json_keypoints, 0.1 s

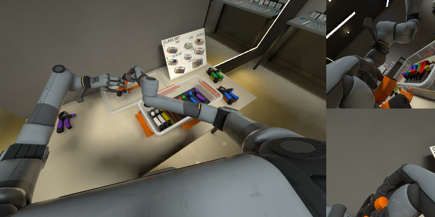R 659 73 227, 42 67 -61, 91 -34 25, 14, tips 17 28 123, 25 61 125, 6 57 125, -13 41 58. L 609 137 203, 17 -67 -73, 17 74 -65, 64, tips 16 -6 123, 27 -89 125, 6 -84 125, -14 -43 56. Base. Camera 120 -15 661, 55 -11 -83, -20 -98 0
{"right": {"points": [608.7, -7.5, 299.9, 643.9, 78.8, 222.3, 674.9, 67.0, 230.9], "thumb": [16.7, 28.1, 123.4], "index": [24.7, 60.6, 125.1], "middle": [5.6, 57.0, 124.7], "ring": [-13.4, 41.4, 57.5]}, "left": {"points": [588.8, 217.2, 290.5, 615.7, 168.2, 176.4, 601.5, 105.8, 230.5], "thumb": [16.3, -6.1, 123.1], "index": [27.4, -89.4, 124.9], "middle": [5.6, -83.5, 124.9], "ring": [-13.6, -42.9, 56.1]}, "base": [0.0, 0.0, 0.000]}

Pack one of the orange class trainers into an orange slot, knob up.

{"right": {"points": [607.3, -9.3, 303.1, 648.3, 73.6, 226.0, 666.6, 66.8, 231.0], "thumb": [20.9, 60.0, 110.9], "index": [23.2, 42.6, 118.1], "middle": [5.6, 42.5, 116.8], "ring": [-13.3, 41.4, 57.0]}, "left": {"points": [582.7, 240.9, 310.1, 611.1, 200.1, 189.3, 594.2, 122.6, 255.8], "thumb": [16.9, 4.3, 123.1], "index": [28.5, -101.1, 124.9], "middle": [5.6, -96.3, 124.9], "ring": [-13.6, -41.8, 61.3]}}
